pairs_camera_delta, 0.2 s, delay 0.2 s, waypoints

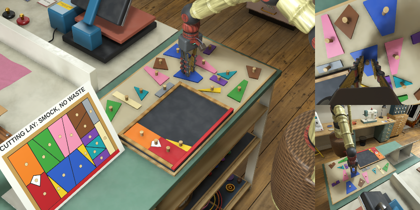R 135 -155 2047, 1 72 69, 81 -41 42, 25. Base. Camera 1354, -1 -72 -69

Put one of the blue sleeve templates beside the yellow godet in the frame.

position x=+0 y=-1 z=+0 rotation rx=-0.1 ry=-0.5 rz=-0.2 grip=-25 | base forward=+0 left=+1 turn_left=+0.0
